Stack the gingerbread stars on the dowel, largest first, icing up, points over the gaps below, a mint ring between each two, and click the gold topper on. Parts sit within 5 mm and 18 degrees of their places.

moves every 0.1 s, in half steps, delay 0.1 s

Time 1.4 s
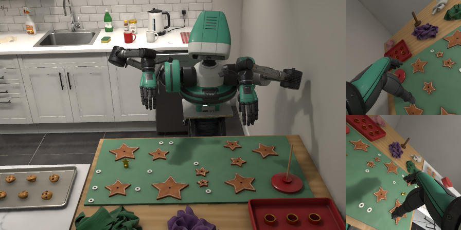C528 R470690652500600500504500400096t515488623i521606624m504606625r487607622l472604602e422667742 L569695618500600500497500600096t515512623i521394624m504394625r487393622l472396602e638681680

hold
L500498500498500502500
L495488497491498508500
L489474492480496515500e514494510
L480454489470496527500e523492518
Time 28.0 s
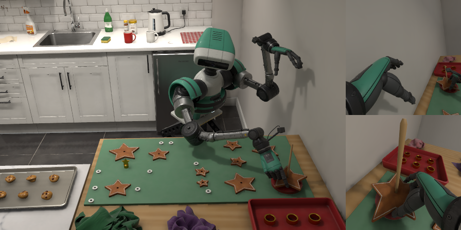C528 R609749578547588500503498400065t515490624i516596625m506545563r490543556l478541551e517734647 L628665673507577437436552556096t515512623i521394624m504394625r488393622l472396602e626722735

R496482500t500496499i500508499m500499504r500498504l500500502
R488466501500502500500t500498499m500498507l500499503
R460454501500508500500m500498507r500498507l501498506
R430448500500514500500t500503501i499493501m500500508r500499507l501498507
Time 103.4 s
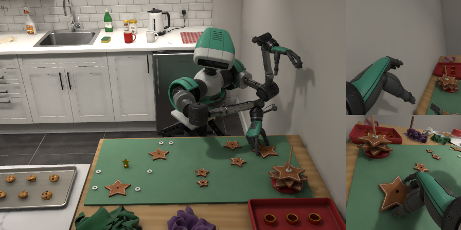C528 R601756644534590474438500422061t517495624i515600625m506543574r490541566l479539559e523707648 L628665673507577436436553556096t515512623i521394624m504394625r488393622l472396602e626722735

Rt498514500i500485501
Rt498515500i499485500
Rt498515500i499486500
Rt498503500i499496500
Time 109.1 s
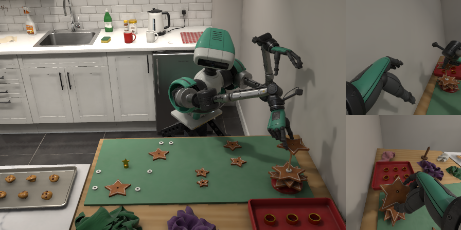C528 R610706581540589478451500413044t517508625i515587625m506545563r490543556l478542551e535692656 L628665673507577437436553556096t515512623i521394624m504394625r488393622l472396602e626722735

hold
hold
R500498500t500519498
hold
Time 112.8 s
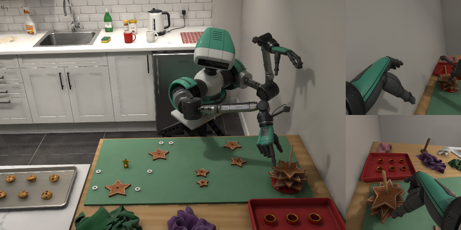C528 R599726585540589477451500413064t515491624i515597626m506544574r490540566l479539560e516700648 L628665673507577437436552556096t515512623i521394624m504394625r488393622l472396602e626722735

R371510501502500502500t500511499i500495498
R373518495t500510493i500493490
R373520495t501512485i501489483
R373520495502502502500t500511484i501490484
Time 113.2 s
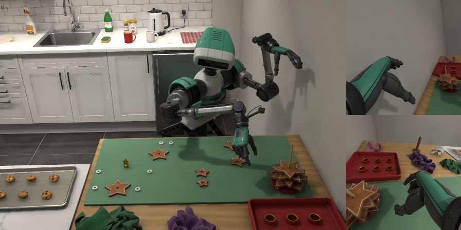C528 R572728585540589478451500413042t515507620i515584620m506544574r490540566l479539560e490704648 L628665673507577437436552556096t515512623i521394624m504394625r488393622l472396602e626722735

R373520495t500509489i501491491
R373520495t500505495i500497497
R373520495500500502500i501497500
R373520495t500501500i500499500
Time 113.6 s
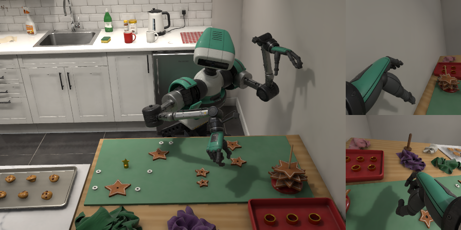C528 R545733584539589478450500413026t516518606i516574607m506544574r490540566l479539560e469712655 L628665673507577437436552556096t515512623i521394624m504394625r488393622l472396602e626722735

R373520495500502502500t500504499i500496499m500500498r500500498l500500499
R373518495502502502500t500501500i500499500m500499500r500499500l501500500e439536561
R375518494t501503499i501496499m500500499r500500499l500500499e446540559 Le502500500
R375520494t501500501i500501501m500500501r500500501l500500501
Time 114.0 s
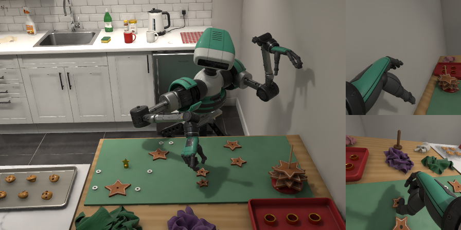C528 R518737582538590478450500414022t516521606i517572607m506543574r490540566l479539559e453719668 L628665673507577437436552556096t515512623i521394624m504394625r488393622l472396602e626722735

R375518494500500502500
R371520495
R373520495500502502500e474530551
R375524494e479532547
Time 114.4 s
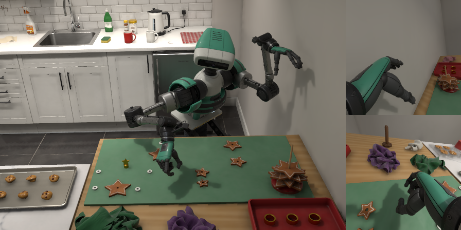C528 R491741581538590478450500414022t517521607i517573608m506544574r490540566l479539560e444726680 L628665673507577437436553556096t515512623i521394624m504394625r488393622l472396602e626722735

R377528494500502502500
R381536496
R389540497
R409536498
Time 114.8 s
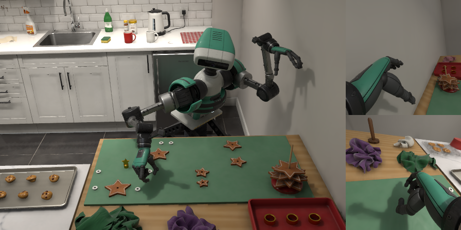C528 R466748579537590478449500414022t517521607i517573608m506544574r490540566l479539560e440731689 L628665673507577437436553556096t515512623i521394624m504394625r488393622l472396602e626722735

R439526499
R468516500500502502500e501512506
R488506499e502508500
hold
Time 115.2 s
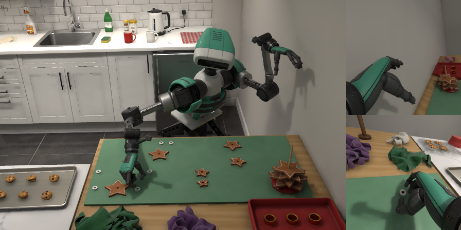C528 R454753579536591478449500414022t517521607i517573608m506544574r490540566l479539560e439733692 L628665673507577437436553556096t515512623i521394624m504394625r488393622l472396602e626722735

hold
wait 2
R497508494
R495518489
R494528487
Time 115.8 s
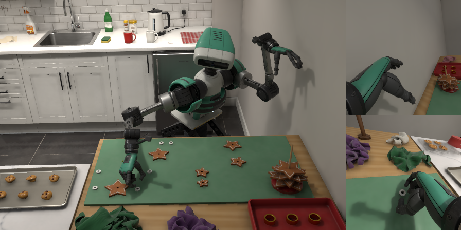C528 R454754578536591478448500414022t517521607i517573608m506544574r490540566l479539560e439733692 L628665673507577437436553556096t515512623i521394624m504394625r488393622l472396602e626722735

R495532489
R497530494
R500520498
hold
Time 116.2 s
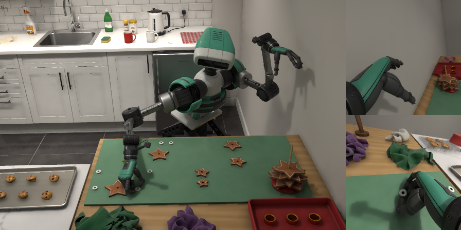C528 R453760576536591478448500414022t517521607i517573608m506544574r490540566l479539560e439733691 L628665673507577437436553556096t515512623i521394624m504394625r488393622l472396602e626722735

Rl500500499
Rt499499500
Rl501500499
hold
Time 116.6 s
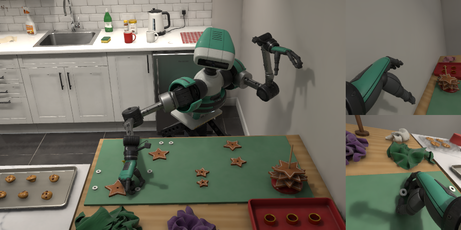C528 R453760576536591478448500414022t517521606i517573608m506544574r490540566l478539559e439733691 L628665673507577437436553556096t515512623i521394624m504394625r488393622l472396602e626722735

hold
R500504502t500505500i500495500
R500502502t500510500i501490500
Rt500503500i500499499
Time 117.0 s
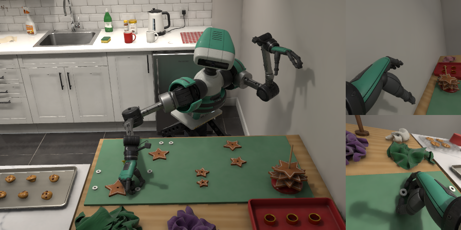C528 R453760576536591478448500414019t517522606i517570608m506544574r490540566l479539559e439733691 L628665673507577437436553556096t515512623i521394624m504394625r488393622l472396602e626722735

Rt500503499i501498498m500500497r500500497l500501498
Rt500502499i500498499l500500497
Ri500497500m500500497r500500497
R500500500t500502500i500498500m500500497r500500497l500500498
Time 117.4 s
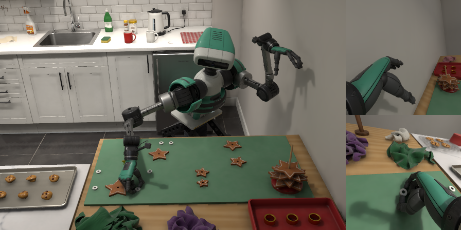C528 R453760576536591478448500414012t517528605i518566606m506544572r490540564l479539557e439733691 L628665673507577437436553556096t515512623i521394624m504394625r488393622l472396602e626722735

Rt500503500i500497500m500500497r500500497l500501498
Rt500502500i500498500m500500497r500500497l500501498
Rm500500497r500501498l500501498
Rt500502500i500498500
R500498500
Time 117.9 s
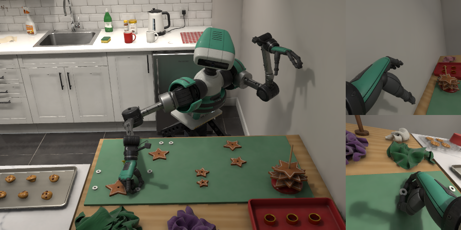C528 R453760576536591478448500414010t517529606i518564607m506544567r490541560l479540554e439733691 L628665673507577437436553556096t515512623i521394624m504394625r488393622l472396602e626722735

R502486500m500500501l500500501
R508472499500498500500r500500501
R534460500500496500500i500498499
R564456501500494500500
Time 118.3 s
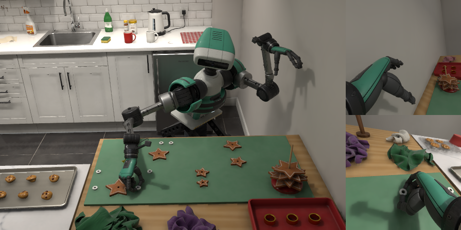C528 R454757576536591479449500414009t517530606i518564607m506544567r490541560l478540554e439733691 L628665673507577437436553556096t515512623i521394624m504394625r488393622l472396602e626722735

R595454499500492500500e509494477
R612452497500488500500
R623452498500488500500
R625452498500488500500
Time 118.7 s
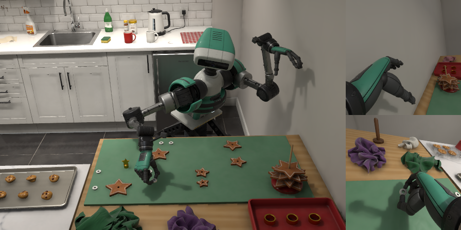C528 R475747576537591481455500411009t517530606i518564607m506544568r490541560l478540554e441731686 L628665673507577437436552556096t515512623i521394624m504394625r488393622l472396602e626722735

R623452500500488498500
R623452500500488498500
R625452498500488500500t500503499i500497500
R625452498500486500500t500502499i500498500r500501499
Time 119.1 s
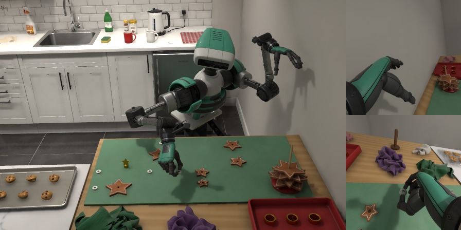C528 R501737576539591484463500407009t517530606i518563607m506544568r490541560l478540554e446724676 L628665673507577437436553556096t515512623i521394624m504394625r488393622l472396602e626722735

R623452500500486498500
R623450500500488498500t501503499i501497499
R623450500500488500500
R623452498500488500500t500502500r500500501
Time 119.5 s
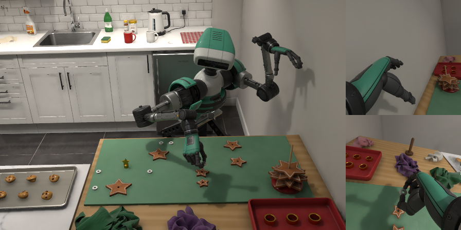C528 R527727576541591488471500404008t518531606i518563608m506544568r490542560l478540554e456717664 L628665673507577437436553556096t515512623i521394624m504394625r488393622l472396602e626722735

R623452498500488500500e575452455
R623452498500488500500e582448460
R623450500498488498500e586452464
R623454500498488498500e593458469
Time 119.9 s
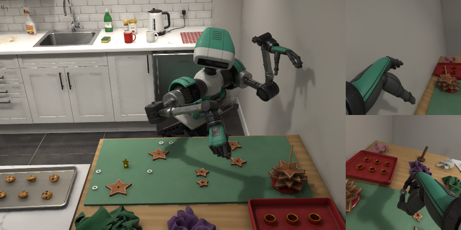C528 R553717576541591492480500402008t517530607i518563608m506544568r490542560l478540554e473707654 L628665673507577437436553556096t515512623i521394624m504394625r488393622l472396602e626722735

R625452500500488498500e598452479
R625458500500488500500e607456486
R627464499498488500500
R629474499498488500500t501504498
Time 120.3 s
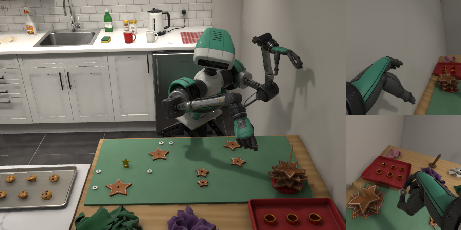C528 R580708576542591496489500401008t517530607i518562608m506544568r490542560l478540554e494697649 L628665673507577437436553556096t515512623i521394624m504394625r488393622l472396602e626722735

R621484498498490498500i500497499r500500499
R607492500498492498500m500500499l500500499
R578498499498494500500t500504498i500496498m500501498r499500498
R548500498500496500500l500501498
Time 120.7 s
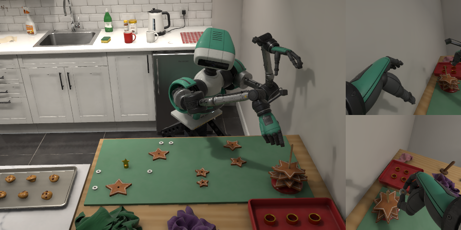C528 R604705577542591499497500400007t518531606i518562608m506544567r490542560l478540554e519693651 L628665673507577437436552556096t515512623i521394624m504394625r488393622l472396602e626722735

R520500498t500503499i500497499
Rt500502499i500498499l501500500
R498500498m500499501r500500501l501499501
Rm500499502
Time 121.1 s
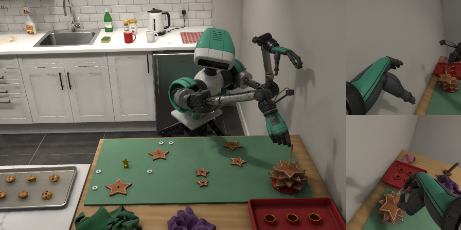C528 R609705576542591499498500400007t518531606i518562607m506545566r490542558l478541553e528693653 L628665673507577437436553556096t515512623i521394624m504394625r488393622l472396602e626722735

Rr500500501l500500501
hold
hold
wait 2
R511500505
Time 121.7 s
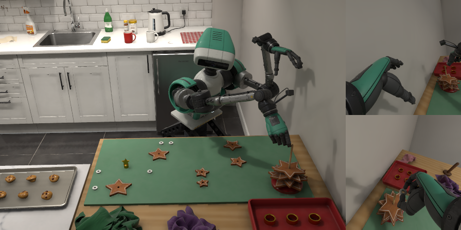C528 R609705576542591499498500400007t518532606i518563607m506544568r490542560l478541554e528693653 L628665673507577437436553556096t515512623i521394624m504394625r488393622l472396602e626722735

R521500508
R525502511
R523502511
R515502506
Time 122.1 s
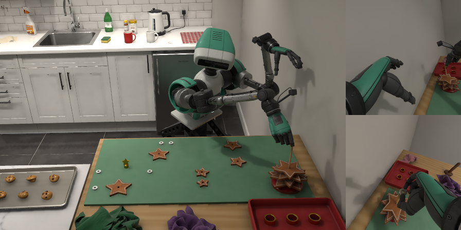C528 R613705578542591499498500400007t518532606i518563607m506544568r490542560l478541554e531693654 L628665673507577437436552556096t515512623i521394624m504394625r488393622l472396602e626722735

R506502503
R500506500
R498512500
R498516500
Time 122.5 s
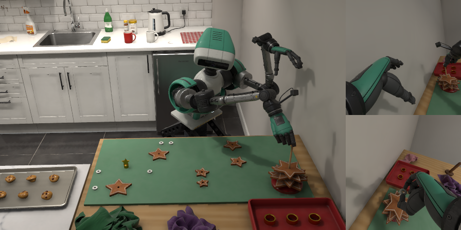C528 R614706578542591499498500400007t518532606i518563607m506544568r490542560l478541554e532693655 L628665673507577437436553556096t515512623i521394624m504394625r488393622l472396602e626722735

R498516500
R500514500
R500512500
hold
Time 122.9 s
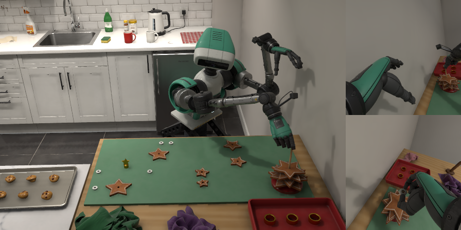C528 R614710578542591499498500400007t518532606i518563607m506544568r490542560l478541554e530695653 L628665673507577437436552556096t515512623i521394624m504394625r488393622l472396602e626722735

R500502500
hold
hold
hold
R500510500
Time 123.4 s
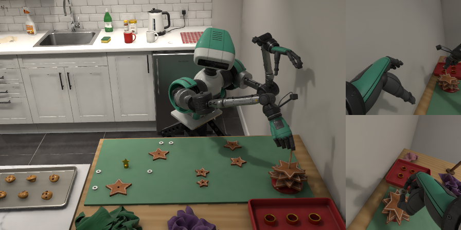C528 R614711578542591499498500400007t518532606i518563607m506544568r490542560l478541554e529696653 L628665673507577437436553556096t515512623i521394624m504394625r488393622l472396602e626722735

R500526502
R500548500e477514489
R498566500
R498572500500498500500
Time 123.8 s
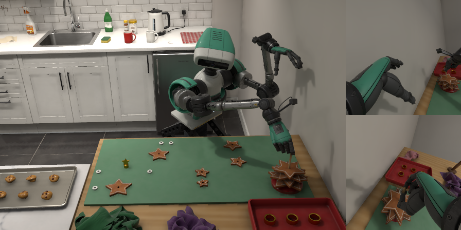C528 R614718578542591499498500400007t518531606i518563607m506544568r490542560l478541554e527697651 L628665673507577437436552556096t515512623i521394624m504394625r488393622l472396602e626722735

R498574500
R500568500500500500500
R500562500
R500544500
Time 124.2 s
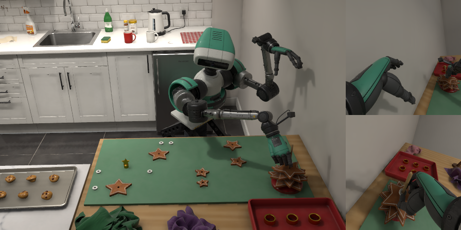C528 R614733578542591499498500400007t518531606i518563608m506544568r490542560l478541554e522704648 L628665673507577437436553556096t515512623i521394624m504394625r488393622l472396602e626722735

R500524500
R500510500
hold
hold
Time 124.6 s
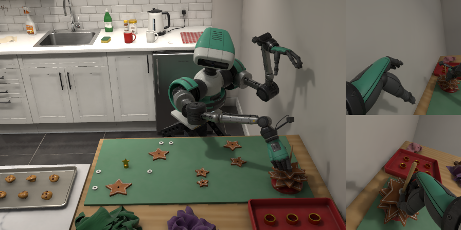C528 R614738578542591499498500400008t518531606i518564608m506544568r490542560l478541554e521706648 L628665673507577437436553556096t515512623i521394624m504394625r488393622l472396602e626722735

Ri501495498
hold
Rt500503499i501494498m500500499
Ri501496499r500500499
Rt500501500i500499500
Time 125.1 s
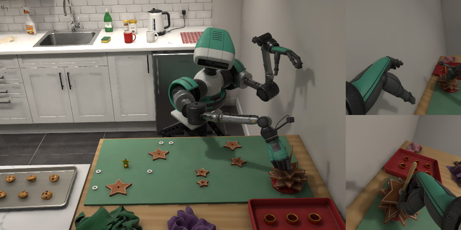C528 R614738578542591499498500400008t518531606i518564608m506544567r490542560l478541554e521706648 L628665673507577437436553556096t515512623i521394624m504394625r488393622l472396602e626722735

R500500500t500499500i500501500m500500501r500500501
Ri500502500m500500501r500500501
Rt500498500i500502500
Rt500497501i500503500
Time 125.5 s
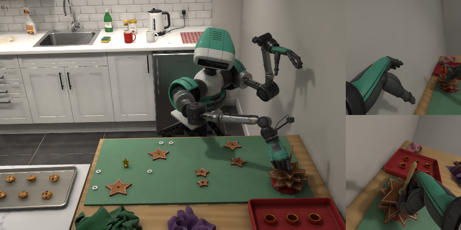C528 R614738578542591499498500400010t518530606i518566608m506544568r490542560l478541554e521706648 L628665673507577437436552556096t515512623i521394624m504394625r488393622l472396602e626722735

R500496500t499493502i499506500m500500501l500500501
R498484500t499493500i499507499m500500504r500499503l500500502
R490470501m500500505r500499504e490482503
R464456502500504500500i499501500m500500504r500499504l500500502
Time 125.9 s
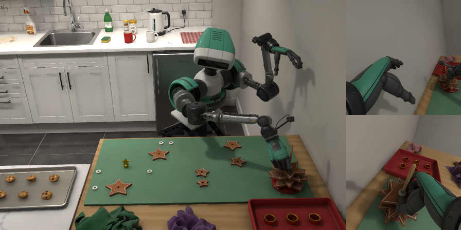C528 R613736578542591499498500400021t517522607i517572607m506544570r490541562l478541556e521706648 L628665673507577437436552556096t515512623i521394624m504394625r488393622l472396602e626722735

R434450504500510500500t499497500i500502500m500500503
R404462505500514500500t498492503i499507503r500500502l500500502
R384478505500516500500t498488511i499512511l501500501
R374494505500516500500t499487515i499514517
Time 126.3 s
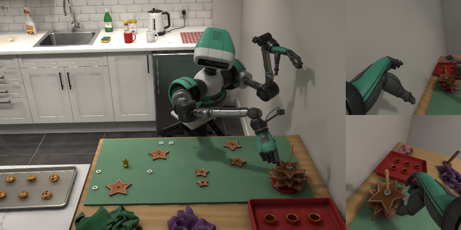C528 R598728579542591495490499400030t516516608i516578610m506543574r490540565l478541558e509702647 L628665673507577437436553556096t515512623i521394624m504394625r488393622l472396602e626722735

R374506507502516500500t501487514l501499501
R374510507502516500500t503492507i500505505e395518518
R372512507500516502500t501498502i500502501e400520524
R370512507500516502500t499499500l500499501e407526531
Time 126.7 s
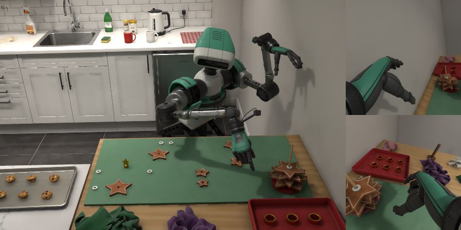C528 R572728579542590490478499402051t517502624i515591625m506543574r490540566l479540559e486706649 L628665673507577437436552556096t515512623i521394624m504394625r488393622l472396602e626722735

R372514507502516502500t498499500e414532536
R372512505502516500500e420532541
R372510505502516500500
R372510507500516502500
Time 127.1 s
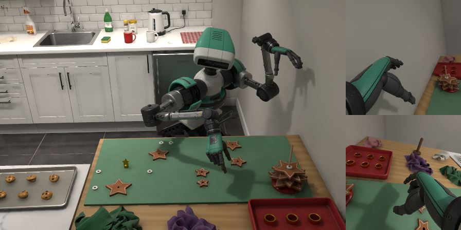C528 R544731580540590486467500406052t515501624i515592625m506543574r490540566l478539560e467712656 L628665673507577437436552556096t515512623i521394624m504394625r488393622l472396602e626722735

R374510507500516502500
R374512507502516500500
R374510507502516500500e450538556
R374512507500516502500e460540555
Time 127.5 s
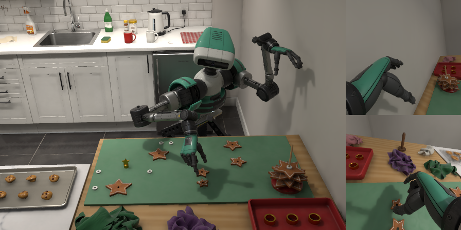C528 R517733581539590481456500410052t515501624i515592625m506543574r490540566l478539560e453718667 L628665673507577437436553556096t515512623i521394624m504394625r488393622l472396602e626722735

R374512505500518502500e464536551
R374508507500518500500e468532552
R372512509500516500500
R374510507500516500500
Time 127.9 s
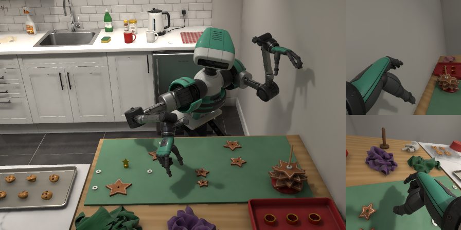C528 R490736582536590477445500416052t515501624i515592625m506543574r490540566l478539560e445726679 L628665673507577437436553556096t515512623i521394624m504394625r488393622l472396602e626722735

R376512504500516502500
R376512504500516502500
R376512506500518500500e488516534
R376520508500518500500e492522531
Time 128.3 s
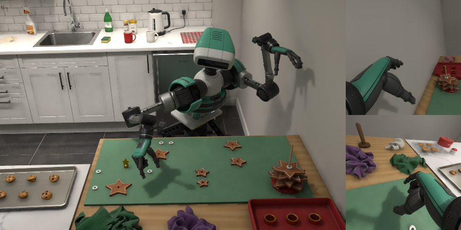C528 R464738583533591473436500423052t515501624i515592625m506543574r490540566l478539560e440731688 L628665673507577437436553556096t515512623i521394624m504394625r488393622l472396602e626722735

R378526506500518500500
R386534505500516502500
R398536506500514502500
R426530505500510500500
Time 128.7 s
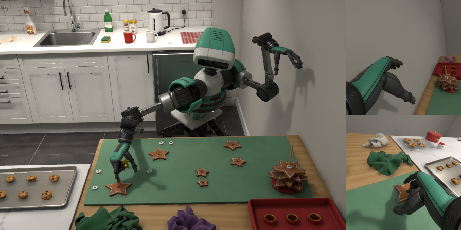C528 R439744584529591469427500431052t515501624i515592625m506543574r490540566l478539560e438734694 L628665673507577437436553556096t515512623i521394624m504394625r488393622l472396602e626722735

R452518504500508500500
R478508501
hold
hold
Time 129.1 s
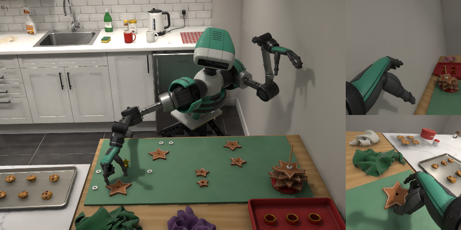C528 R430748584528591468424500435052t515501624i515592625m506543574r490540566l478539560e438734696 L628665673507577437436553556096t515512623i521394624m504394625r488393622l472396602e626722735

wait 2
Ri500501500
Rt500497500i500504500
Rt500492500i500509500
Rt499489499i500511499
Rt500490499i501508499
